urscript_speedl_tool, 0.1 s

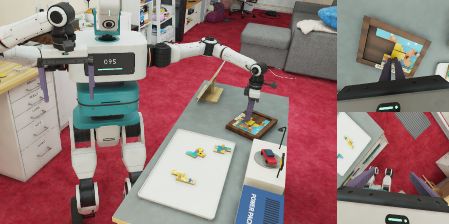R -286 478 898, 0 100 0, -96 0 -28, 128. L 458 774 1349, 0 100 -1, -20 -1 -98, 12. Base. Camera 825, 4 50 87, 100 -7 0

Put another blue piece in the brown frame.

speedl(in_tool([0.000, 0.000, 0.000, 0.00, 0.00, 0.00]), a=5) # right
rq_move(0) # right
speedl(in_tool([0.000, 0.000, 0.024, 0.00, 0.00, 0.00]), a=5) # left
rq_move(254) # left
set_base([0.000, 0.000, 0.00])
